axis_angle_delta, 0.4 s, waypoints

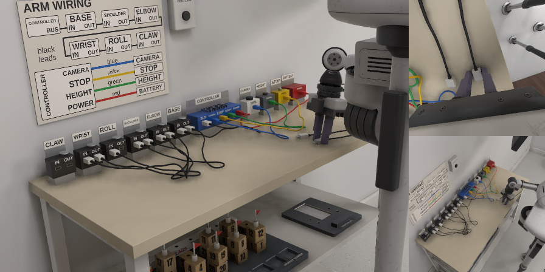R 496 -169 14, 5 19 -98, -97 25 0, 24. Base. Camera -255 920 460, 72 -63 -31, -67 -74 -6

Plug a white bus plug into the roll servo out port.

position: 0.0 0.0 0.8; rotation: 0.02 1.00 -0.09 0.3; gripper: 0.0
base: 0.0 0.0 0.0
